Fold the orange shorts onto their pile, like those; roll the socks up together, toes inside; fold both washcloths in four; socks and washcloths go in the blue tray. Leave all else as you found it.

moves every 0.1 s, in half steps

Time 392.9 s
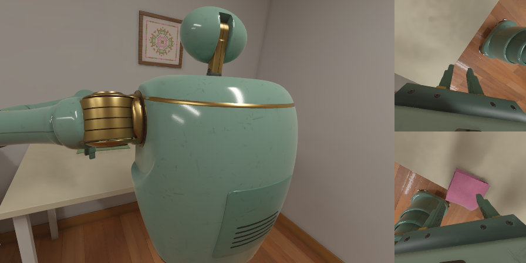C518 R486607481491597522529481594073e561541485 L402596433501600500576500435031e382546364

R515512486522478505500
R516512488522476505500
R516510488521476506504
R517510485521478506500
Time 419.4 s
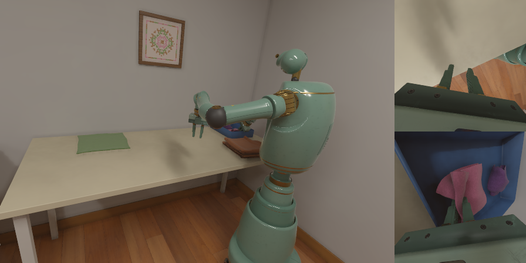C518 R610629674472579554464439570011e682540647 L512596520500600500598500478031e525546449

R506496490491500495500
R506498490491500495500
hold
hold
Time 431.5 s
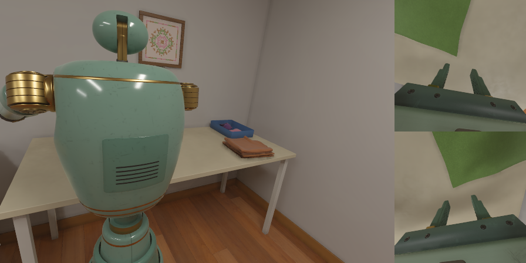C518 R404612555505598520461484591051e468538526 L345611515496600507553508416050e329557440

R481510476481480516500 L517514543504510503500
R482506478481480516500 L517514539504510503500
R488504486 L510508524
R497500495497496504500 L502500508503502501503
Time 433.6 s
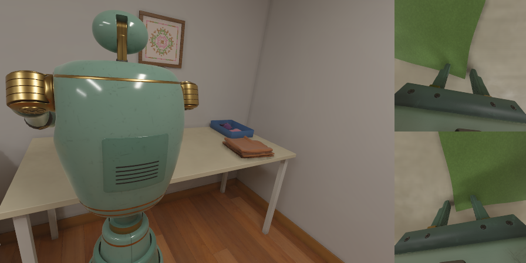C518 R399637555496600507452492587048e460556519 L344637525496600508548508413047e346566450

R500508500
L500502500
hold
hold
R500506500501500502496 L498502501501500502497
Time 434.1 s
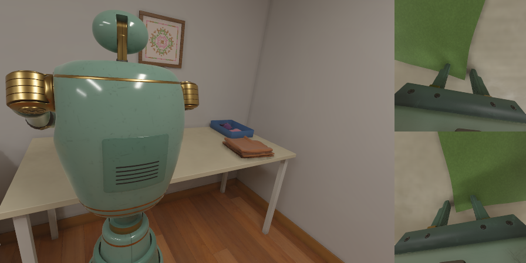C518 R399638555496600507452492587048e460556518 L344639524496600507548508413047e346566450

R499504503501500502492 L497502504501500502493
R498504505503500501500 L498504505
R496504506503500501494 L496504506503500501494
L496502506
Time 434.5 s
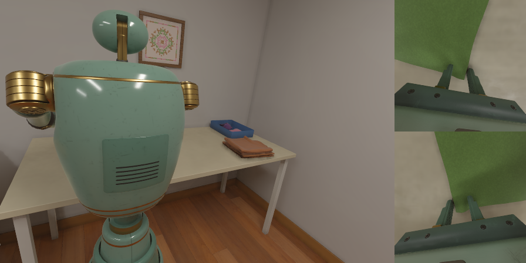C518 R399638556496600508452491587035e460556518 L343639525495600508548509413035e347566451

R497504504503500501496 L496502506503500501496
R496504506504500503500 L496502506504500503500
R496504506504502503496 L496502506504500503495
R496504506 L496504506503500501500
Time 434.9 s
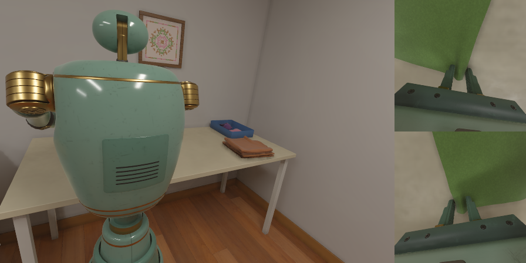C518 R398637557494599510452489587027e460556519 L343639526494599510548511413027e347566450

R498504505504500503495 L496502506503500501496
R496504506 L496502506505500502500
R498504505505500502496 L497502504506500504495
R496506506506500504500 L497502504
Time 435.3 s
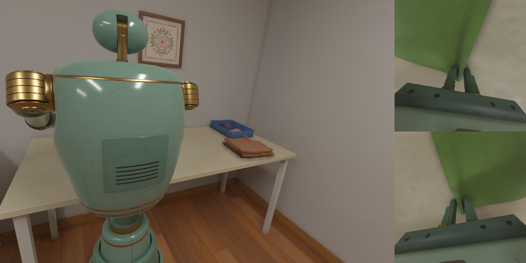C518 R398637558493599513452486587019e461556519 L342639527493599513547515413019e346566450

R497504504506500504496 L497502504504500503496
R498506505506500504500 L496502506506500504500
R498506505506500504495 L496502506509500505496
R496506506509500505500 L496502506509500505500
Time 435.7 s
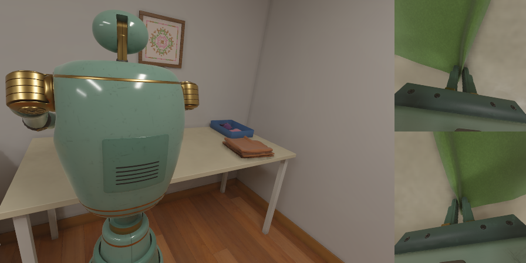C518 R398637558491598517453481586011e463556520 L342639528490598518547520414011e344567448

R496504506510500506500 L498502505509500505500
hold
hold
R497506504
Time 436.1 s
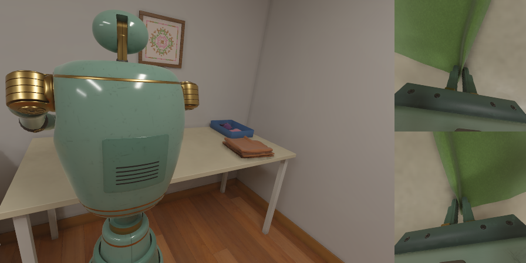C518 R397637558489597521453476585011e465555521 L342638528488597521546524415011e343568446

R497506504501500502494 L499504503500498500494
R497506504501500502494 L499504503500498500494
L497504504500500500495
hold
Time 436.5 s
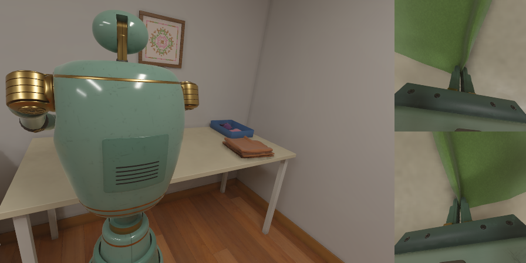C518 R397637559488597521453476585005e465556521 L342639528488597521547524415005e343568447

hold
R499506503500500500490 L500502500
L500502500500500500490
hold
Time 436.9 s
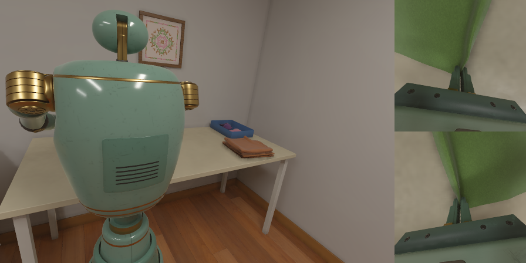C518 R397637559488597521453476585004e464556521 L342639528488597521547524415004e343568447

hold
hold
R504488498503500501500 L501484497503500501500
R505470496504500500500e520472517 L504466494
R505456493505500502500 L505456491504500503500
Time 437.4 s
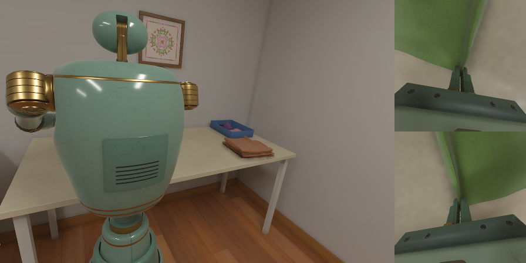C518 R397633558487596523453474584004e467553522 L342634528488597523546526415004e340567445

R508454489 L505454488504498503500
R519458489503500501500 L516456488504500503500
R528460489503500501500 L526460489
R532460489 L532462489503500501500
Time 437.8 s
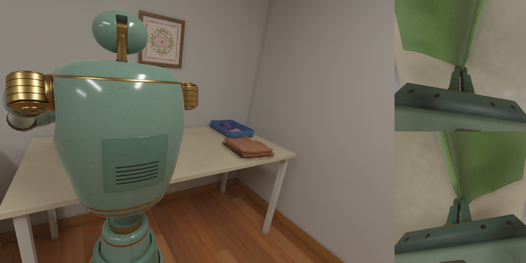C518 R401625556486596525454471584004e474547526 L345626525486596525546529416004e336566442

R534462488501500502500 L534462488
R534462488 L531462487501500502500
R534462488503500501500 L531462487501500502500
R532462489 L531462487503500501500
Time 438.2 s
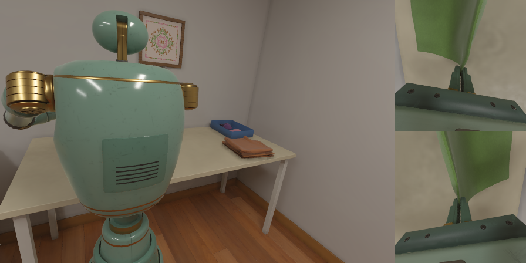C518 R409616553485595526454470583004e484541529 L353617523485595527546530416004e334564441

R534462488 L533462486
R542466482 L540468482
R548474474 L546474475
R551478473502500499500 L550476471
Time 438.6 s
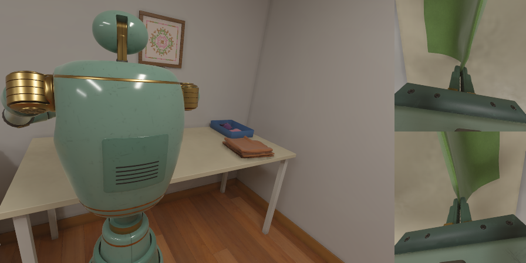C518 R418609549485595527454469583004e494536530 L362610518485595527546531417004e333562441

R549476472 L550478471
R550476471 L550478471
R551478473 L550476471
R551478473e549480491 L550476471
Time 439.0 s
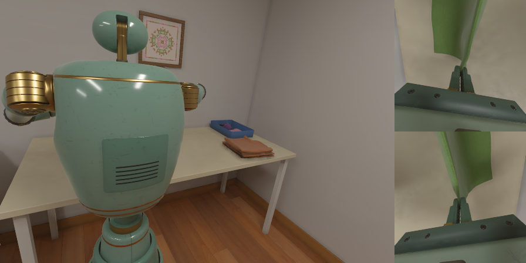C518 R429604543485595527454469583004e506533529 L374605512485595527546531417004e333561443

R547480473e547482490 L546480475
R528486484e526488494 L526488485
L508496494
hold
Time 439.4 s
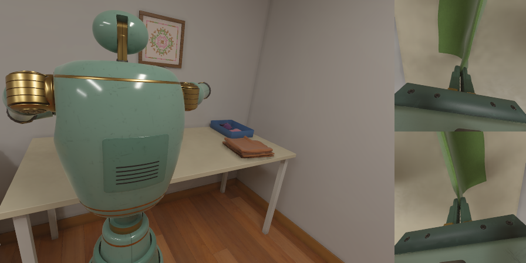C518 R434602540485595527454469583004e512530528 L378603509485595527546530416004e334559445

R500500500
hold
hold
B496500500
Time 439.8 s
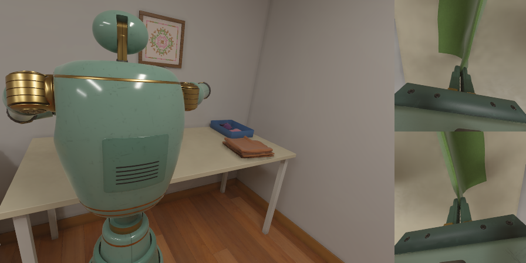C518 R434602540485595527454469583004e512530528 L378603509485595527546530416004e334559445

B486500500
B474500500
B462500500
B452500500
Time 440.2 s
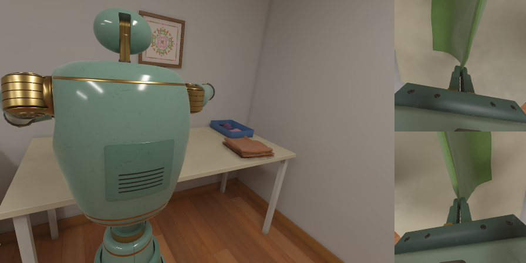C518 R440602528485595527454470583004e517530518 L385603498486595526546530416004e340559435

B444500500
B439501500
B437501500
B437500500
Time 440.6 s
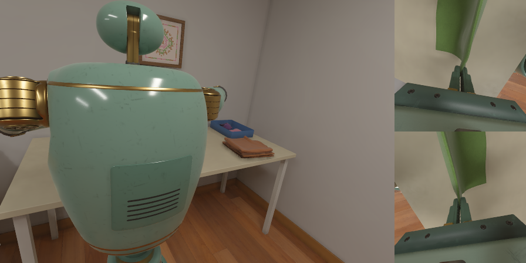C518 R453602505485595527454469583004e529530496 L397603474485595527546530416004e352559413

B440500500
B446500500
B454500500
B464500500
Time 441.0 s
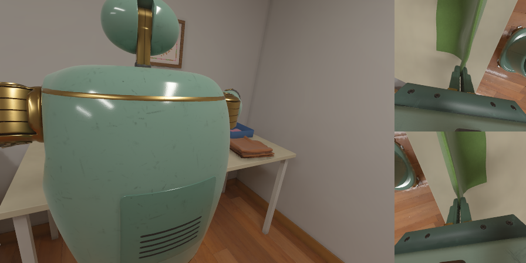C518 R463602487485595527454469583004e541530475 L407603456485595527546531417004e363559392

B476500500
B489500500
hold
hold
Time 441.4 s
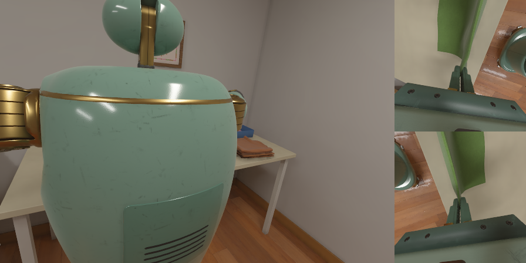C518 R466602481485595527454469583004e544530469 L410603451485595527546530416004e366559386

hold
hold
hold
hold
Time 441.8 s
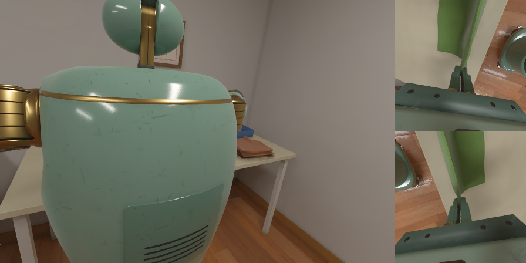C518 R466602482485595527454469583004e544530469 L410603451485595527546530416004e366559386

hold
hold
R511498481500500500500 L511498481500500500500
R520498463497500499500 L520500463497500499500
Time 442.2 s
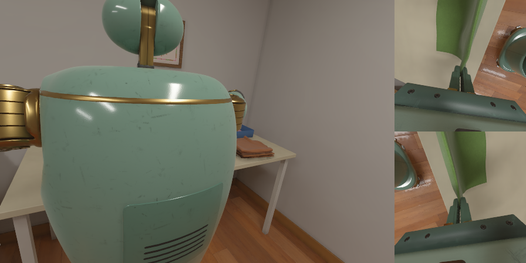C518 R467602479485595526454470583004e544530469 L412603448486595526546530416004e366559386

R524498457 L524500457497500499500
R524500457496500497500 L522498458497500499500
R524500459496500497500 L523498460496500497500
R523500460496500497500 L523500460
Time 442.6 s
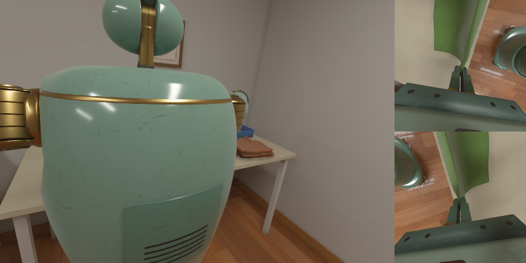C518 R472602470487596524453473584004e548530468 L417603439487596524546527416004e365558385

R523498460 L522500458497500499500
R524498459497500499500 L524498457496500500500
R524500459496500497500 L524498459495500498500
R524500462496500497500 L522500463e501500502
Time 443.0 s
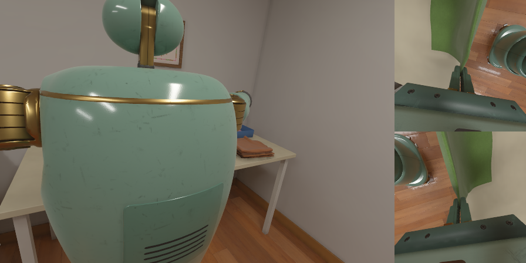C518 R477602462488597522453475585004e551530467 L421603431488597522546525415004e364556386

R513500476 L513500476e502504499
hold
hold
hold
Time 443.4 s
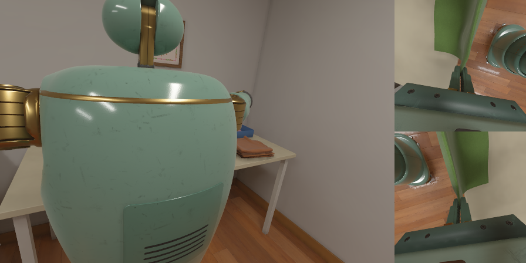C518 R479602459488597521453476585004e552530467 L423603429488597521547525415004e364557386

hold
hold
hold
R502498499
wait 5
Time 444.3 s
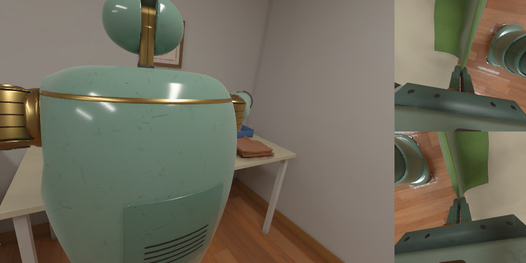C518 R479602459488597521453476585004e552530466 L423603429488597521547525415004e364557386

R494506510494500496500 L495506509493498495500
R488514521488498493500 L489514519487498491500
R485516528484498490500 L487516524484498490500
R486516527484498490500 L487516524485498492500
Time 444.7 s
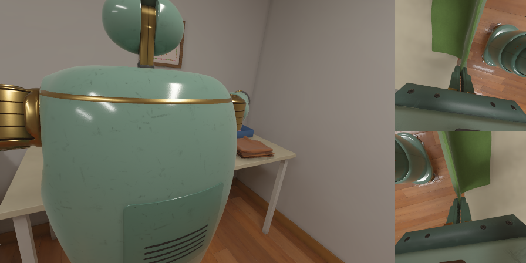C518 R476605463493599513451485586004e549530468 L421605432493599513549515414004e365558385

R488514526485498492500 L486514522485496492500
R488514526485498492500 L488516521484498490500
R488514526484498490500 L489516523484498490500
R487516524484498490500 L488516521485498492500
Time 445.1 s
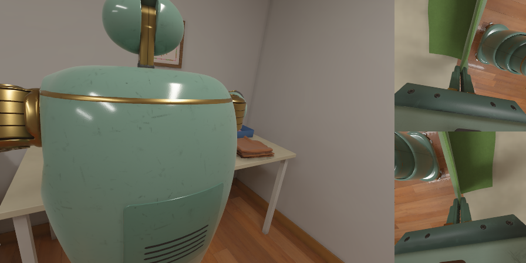C518 R474608469500600501449499586004e543531470 L419609437500600501551501414004e367560387

R489518523485498492500 L487518520485498492500
R490522521485498492500 L489522519485500492500
R490524521487500491500 L491524518487500491500
R490524521487500491500 L491524518487500491500
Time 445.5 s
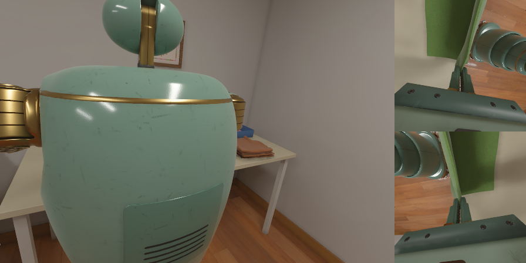C518 R471613474506599490449512585004e535534471 L416614442506599490551488415004e370561389

R490522521485500492500 L491522518485500492500
R492522520485500492500 L490522516485500492500
R492524520487500491500 L490522516487500491500
R490524521487500491500 L490524516487500491500
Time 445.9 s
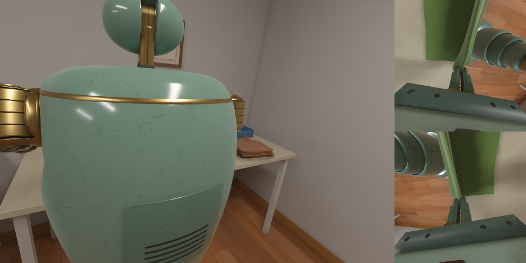C518 R469618478512597480450523583004e527538472 L414618445512597480550476417004e376563392

R491526518487500491500 L492528515485500492500
R493530517488500490500 L492530515486500494500
R495532516488500490500 L494532514488500493500
R494532514488500493500 L492532515488500493500
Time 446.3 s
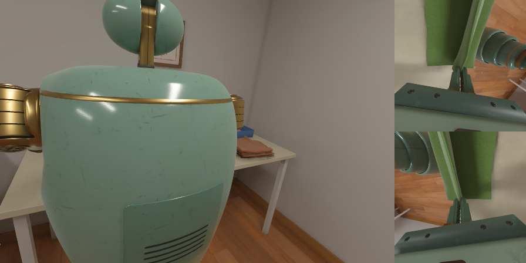C518 R467624482518594470452535580004e516544470 L413625449519593469548464420004e384563397

R492532515488500493500 L492532515488500495500
R494530514489500492500 L493528512488500495500
R497518508 L496518506
R499504503499500498500
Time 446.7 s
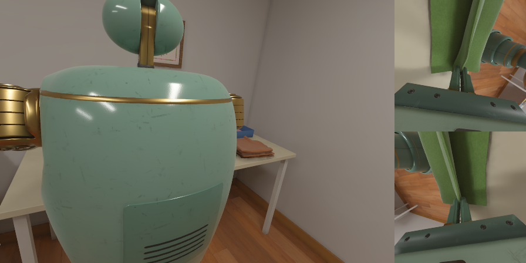C518 R466631485523589461454545577004e505551467 L411631452524589461546454424004e398561404

L499498498
hold
R502500499
hold
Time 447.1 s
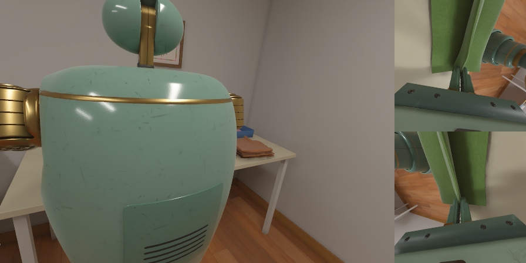C518 R465631485523589461454545577004e505551467 L411632452523589462546455423004e398561404

R500498500 L500498500
R499498503 L497498504
R499500503 L496498506
R499500503
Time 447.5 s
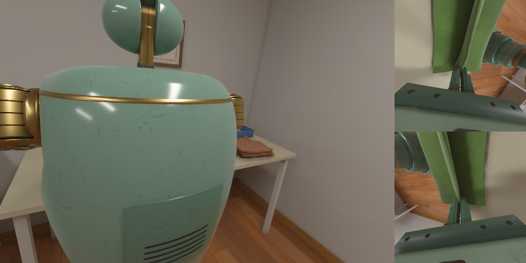C518 R465631486523589461454545577004e504551466 L411632453524589461546455424004e401559405

L498498501
hold
hold
hold
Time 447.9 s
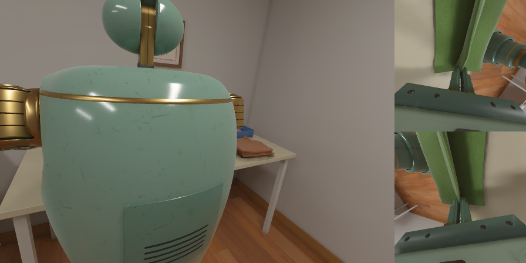C518 R465631486523589461454545577004e503551466 L410631453523589462546455423004e402559406

R505496496500500500510 L502498495499500498510
R506494490500500500522 L505494491499500498522
R505492488 L505492488
R505492488500500500514 L507492488500500500514
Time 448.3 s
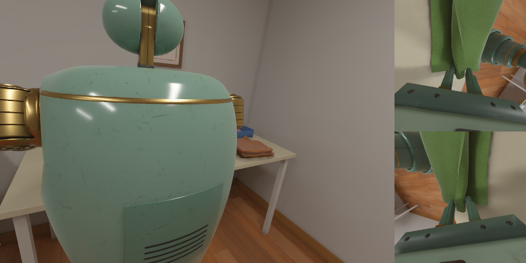C518 R466630485523589462454545577039e506550467 L411630452524589461546455423039e397561404

R508492489 L507494488
R505492491 L505492491
R497488504 L497486504500500500500
R490482516 L492482515503500501500
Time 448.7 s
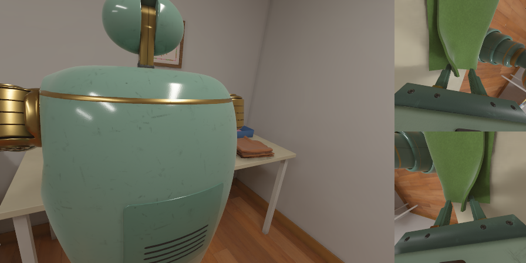C518 R466628484523589462454545577040e508549468 L411628451523589462546455423040e394562402

R487478520503500501500 L490480521
R487478520 L487480520503500501500
R488480521504500503500 L487478520504500503500
R487480520504500503500 L487478520504500503500
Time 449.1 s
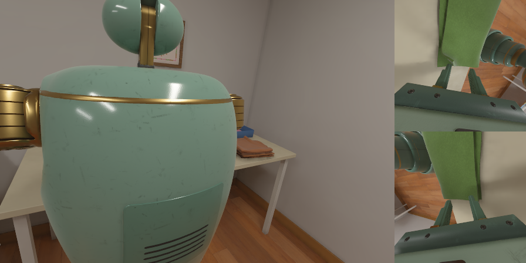C518 R463623489522590463454543578040e505547468 L408624456522590464547457422040e397557405

R486470513511506504500e507470510 L487470515510500506500
R487462506518514505504 L488462508516500510500
R487456502522516505500 L485456501520500513500
R488456499523518506500 L486456498519500511500e443506470
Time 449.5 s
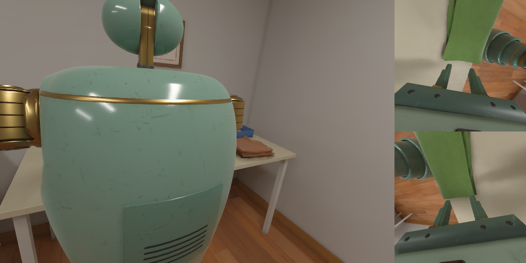C518 R460615491516595475460530587044e510539470 L406616458515596475549471418040e386557402

R485468492518522505500 L481466489512496507500
R479482484510528502500 L475480477507492505500
R474488479506530499500 L469488468504490505500
R474488479507530496503 L467486469504490503500
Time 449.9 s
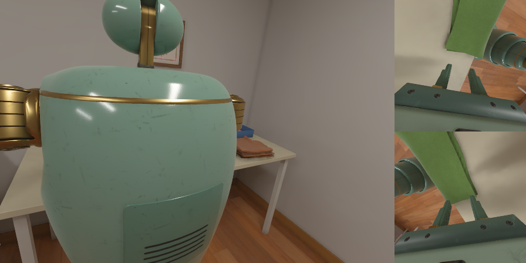C518 R456611488510597480477522595044e513533471 L401612454512597481554478419040e375558394

R475490477507530496500 L469486468504490503500
R476490478506530499500 L472486469502490504500
R478490477506530499500 L470486470502488504500
R478490477508530498500 L468486471504488503500
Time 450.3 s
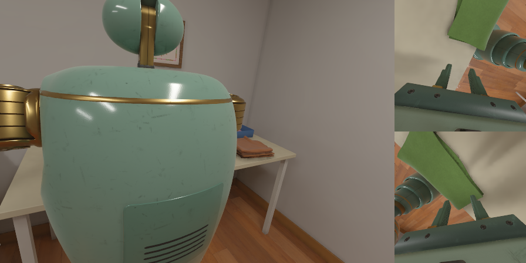C518 R450609483508598484503516599047e511530471 L393608447511598485563482424040e366557387

R476488478508530498500 L467486469504490503500
R474488479506532499503e483476497 L469486468504490505500
R476490478506532499500 L470486470504490505500
R476490478508530498500 L469486468502490504500
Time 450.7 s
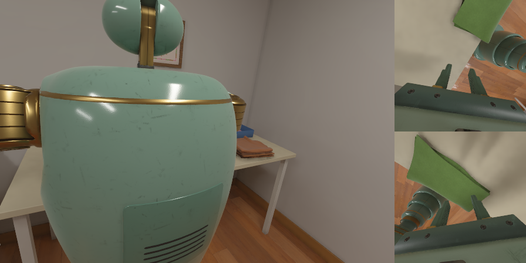C518 R445607478505599488527510596050e508526471 L386605440509599490569487429040e358556379

R476488478508530498500 L469486468502490504500
R476488478508530498500 L469486468504490503500
R477488480508530498500 L468486471504490505500
R479490479508530498503 L468486471503490505500
